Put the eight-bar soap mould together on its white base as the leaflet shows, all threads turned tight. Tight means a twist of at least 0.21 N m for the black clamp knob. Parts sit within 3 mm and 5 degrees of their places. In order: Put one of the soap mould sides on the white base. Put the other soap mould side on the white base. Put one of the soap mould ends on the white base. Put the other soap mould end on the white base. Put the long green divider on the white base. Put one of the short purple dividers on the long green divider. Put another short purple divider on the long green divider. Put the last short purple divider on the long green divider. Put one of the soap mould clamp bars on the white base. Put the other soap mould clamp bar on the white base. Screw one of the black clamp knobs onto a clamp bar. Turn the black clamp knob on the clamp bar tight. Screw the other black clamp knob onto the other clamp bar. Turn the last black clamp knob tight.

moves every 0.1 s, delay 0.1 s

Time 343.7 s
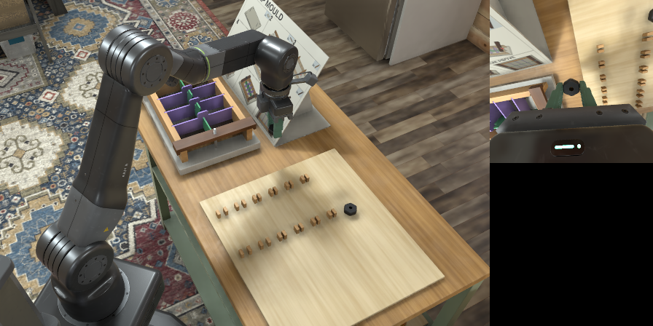C549 R514742490501600500541500409032e448645440

R435502519500477501500
R438503518500482501500
R448505515500489500500
R461508512500495500500
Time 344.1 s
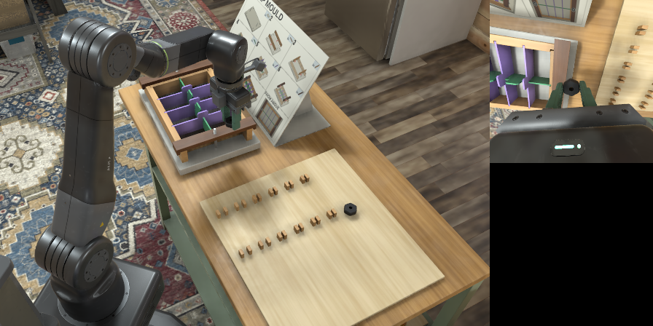C549 R490743497500600500564500423032e437641438

R477511507
R489510504
R496507502
hold
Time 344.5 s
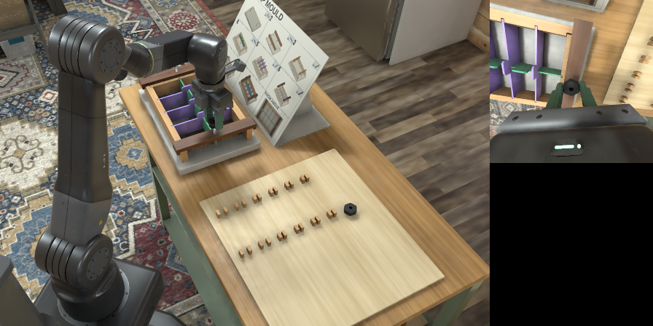C549 R482746499500600500566500425032e432641439

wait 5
R500502501
R500503501
R500505501
R500506502
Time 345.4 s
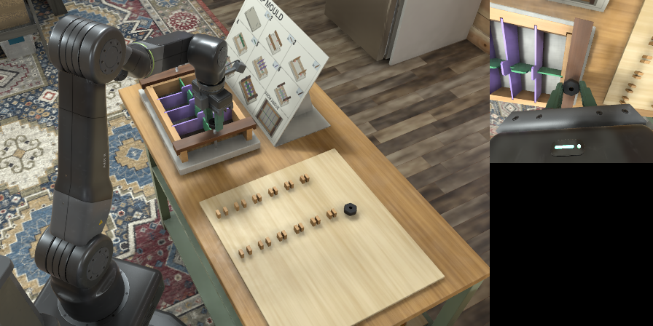C549 R482747499500600500566500425032e433641439

R500506502
R500506501
R499507501
R499507501
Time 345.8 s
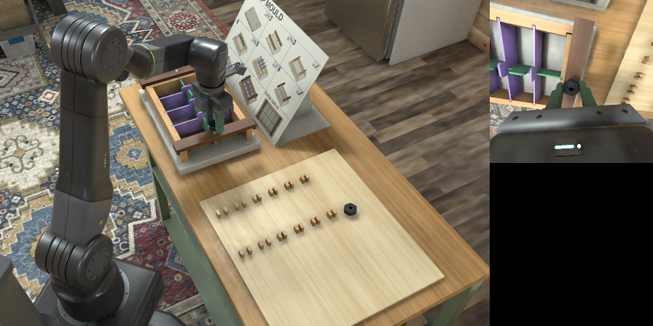C549 R482749499500600500566500425032e433641440

R499507501
R500506501
R500505501
hold
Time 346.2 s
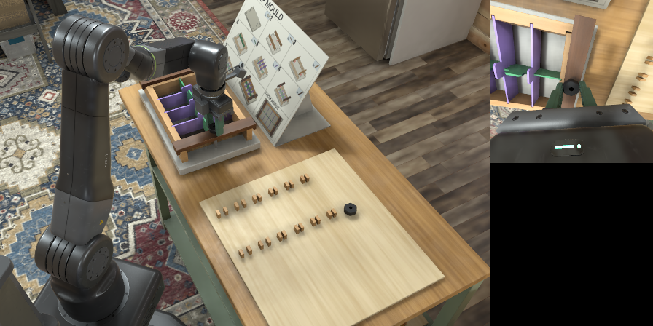C549 R482751499500600500566500425032e434642441

hold
R500503502500524500500
R499503502500548500500
R499503502500557500500
R500503502500558500500
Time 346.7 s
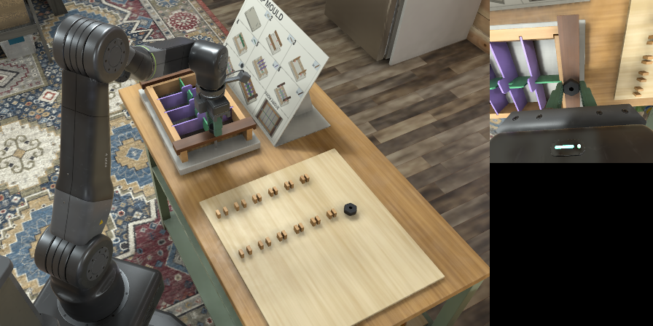C549 R482751499500600500526500403032e434642441

R500503502500558500500
R500503502500558500500
R500503502500558500500
R500503502500558500500
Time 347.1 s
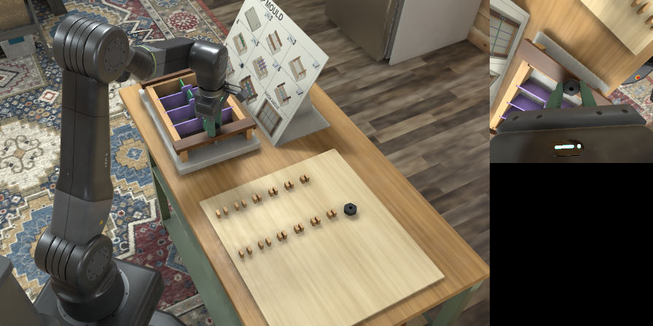C549 R482751499500600500444500417032e434642441

R500503502500558500500
R500503502500558500500
R500503502500558500500
R500503502500558500500
